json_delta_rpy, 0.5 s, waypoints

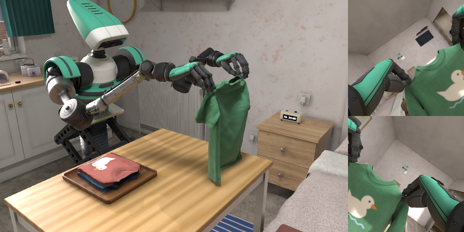R 777 -83 341, 73 19 -65, 63 17 76, 0, tips 15 42 125, 22 54 127, 4 51 126, -13 47 122, -28 49 109. L 775 126 341, 73 -20 -66, -64 15 -75, 0, tips 13 -44 124, 21 -48 125, 5 -51 126, -13 -47 122, -28 -49 109. Base. Camera 1342 -932 604, -61 72 -33, 77 64 -2

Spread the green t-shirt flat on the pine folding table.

{"right": {"position": {"x": -44.2, "y": -0.2, "z": -56.4}, "rotation": {"roll": -0.9, "pitch": 3.5, "yaw": 1.3}, "thumb": {"thumb_x": 5.9, "thumb_y": 44.5, "thumb_z": -27.4}, "index": {"index_x": -3.2, "index_y": -27.8, "index_z": -14.2}, "middle": {"middle_x": 0.8, "middle_y": -13.9, "middle_z": -8.2}, "ring": {"ring_x": 0.0, "ring_y": 0.7, "ring_z": 0.0}, "little": {"little_x": 0.1, "little_y": -0.1, "little_z": -0.1}}, "left": {"position": {"x": -44.3, "y": 0.0, "z": -56.8}, "rotation": {"roll": 0.9, "pitch": 3.3, "yaw": -1.4}, "thumb": {"thumb_x": 8.8, "thumb_y": -40.0, "thumb_z": -25.3}, "index": {"index_x": -3.3, "index_y": 23.4, "index_z": -12.3}, "middle": {"middle_x": -0.3, "middle_y": 14.7, "middle_z": -8.5}, "ring": {"ring_x": 0.0, "ring_y": -0.5, "ring_z": 0.0}, "little": {"little_x": 0.1, "little_y": 0.0, "little_z": 0.0}}, "base": {"forward": 0.0, "left": -0.1, "turn_left": 0.0}}
